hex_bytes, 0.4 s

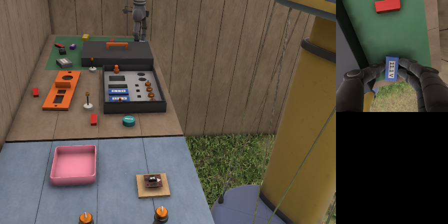R -109 581 1664, 1 100 0, 18 -1 98, 32, tips 0 -28 177, 15 27 179, -15 26 178. Base. Camera 1412, 4 52 85, 100 -7 0

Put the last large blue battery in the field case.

8027FE79C800800800E5480085C7DC8007B57EC8007D47EA800800800
